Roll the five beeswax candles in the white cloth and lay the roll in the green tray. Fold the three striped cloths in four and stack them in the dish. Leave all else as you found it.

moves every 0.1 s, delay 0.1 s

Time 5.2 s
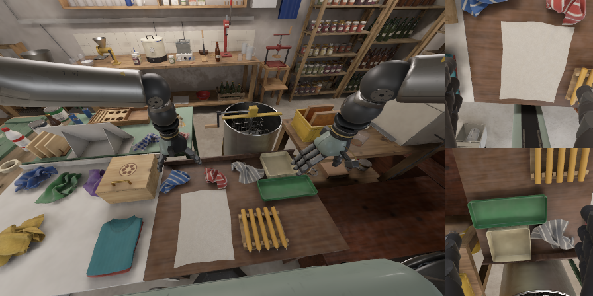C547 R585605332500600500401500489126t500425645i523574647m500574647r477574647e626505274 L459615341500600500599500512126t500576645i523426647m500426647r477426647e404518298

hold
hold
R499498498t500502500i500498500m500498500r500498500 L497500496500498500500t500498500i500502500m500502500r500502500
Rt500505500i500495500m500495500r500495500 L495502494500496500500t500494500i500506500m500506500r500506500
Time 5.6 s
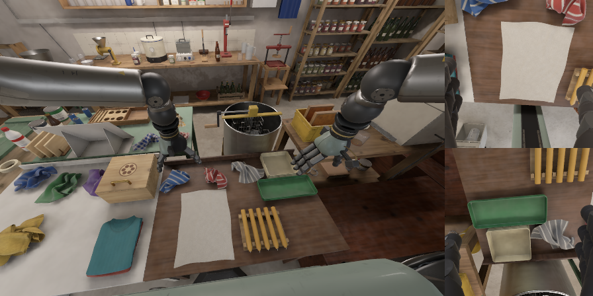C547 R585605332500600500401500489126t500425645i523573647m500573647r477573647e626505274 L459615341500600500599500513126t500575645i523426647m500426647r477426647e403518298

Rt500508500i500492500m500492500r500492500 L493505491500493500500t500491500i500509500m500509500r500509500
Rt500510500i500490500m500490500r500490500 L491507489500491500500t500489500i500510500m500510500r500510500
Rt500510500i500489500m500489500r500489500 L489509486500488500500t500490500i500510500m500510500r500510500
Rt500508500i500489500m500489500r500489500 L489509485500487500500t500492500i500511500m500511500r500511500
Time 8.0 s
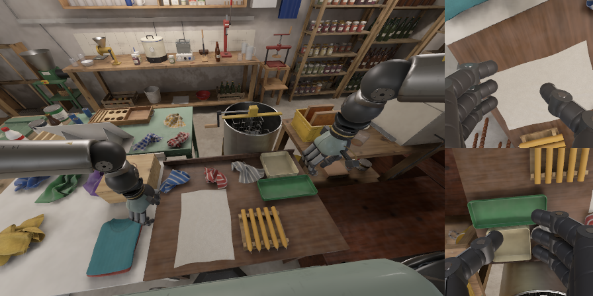C547 R585605332500600500401500489028t500476644i523521646m500521646r477521646e626505274 L432647305500600500526500596048t500534645i523468647m500468647r477468647e373542279

Rt500499501 L495526485501487500500
L495526485501486500500
Re499499502 L495526485500486500500e493523492
L495525485500487500500
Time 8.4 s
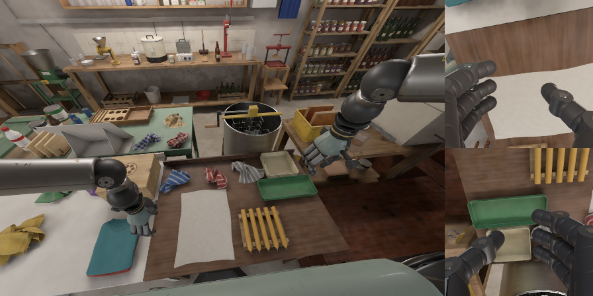C547 R585605332500600500401500489031t500475645i523523646m500523646r477523646e626505275 L430659299500600500506500600049t500534645i523467647m500467647r477467647e371551276

L495523486500488500500
L496519488500490500500
L497515491500492500500
L498510494501495500500
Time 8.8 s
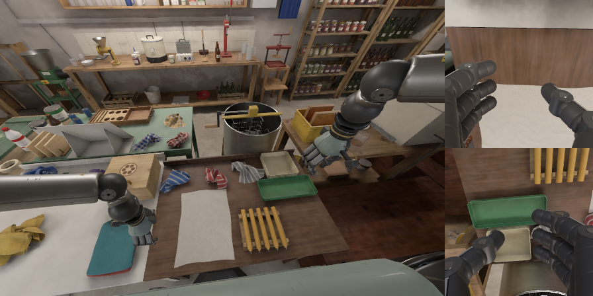C547 R585605332500600500401500489031t500475645i523523646m500523646r477523646e626505275 L428668294499600500490500600049t500534645i523467647m500467647r477467647e369557274

L499504496
hold
hold
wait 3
R500498497
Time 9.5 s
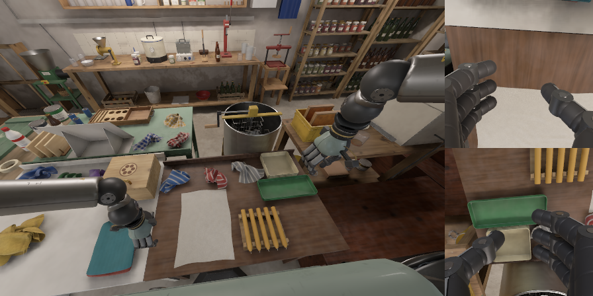C547 R585605332500600500401500489031t500475645i523523646m500523646r477523646e626505275 L428669293499600500488500599049t500534645i523467647m500467647r477467647e369558273

hold
hold
hold
hold
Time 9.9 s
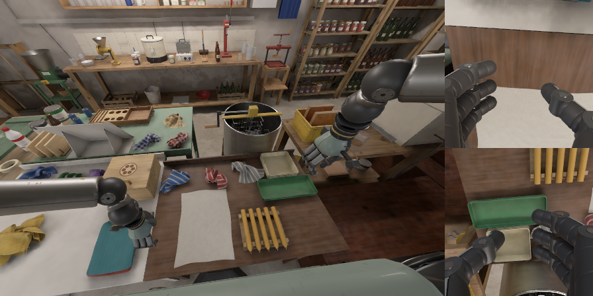C547 R585605331500600500401500489031t500475645i523523646m500523646r477523646e626505274 L428669293500600500489500599049t500534645i523467647m500467647r477467647e369558273

hold
R502500498500501500500
R506502498501503500500
R510504497501505501500 L500499498
R514506495501507502500
R517508495501509502500e510509489
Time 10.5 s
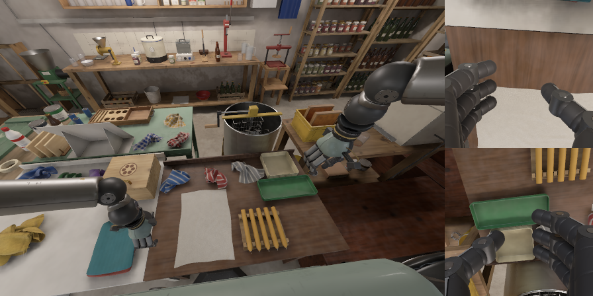C547 R588606331498600501400499494031t500475645i523523646m500523646r477523646e630509271 L428669293500600500489500599049t500534645i523467647m500467647r477467647e369558273

R519511493501510502500e510510488
R519514491501511502500
R518518490501512503500
R516523488500513504500
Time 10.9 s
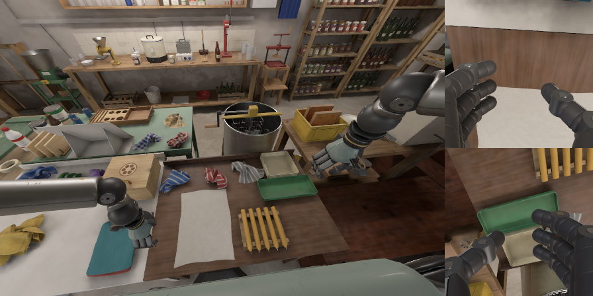C547 R596612328495600503401495510031t500475645i523523646m500523646r477523646e637517264 L428669293500600500489500599049t500534645i523467647m500467647r477467647e369558273

R513528486499513504500
R508532484499513504500
R501535484498512505500e513537490
R492538483497511506500e512543492
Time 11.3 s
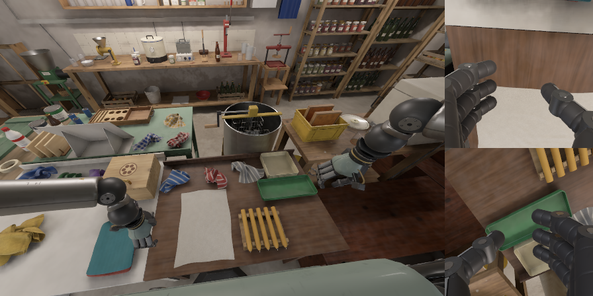C547 R601625323488599503405488530031t500475645i523523646m500523646r477523646e643532259 L428669293500600500489500599049t500534645i523467647m500467647r477467647e369558273

R484542483497509506500e508548497
R475543484496507506500e506550502
R466542485495505506500
R458540486495503506500e497553511
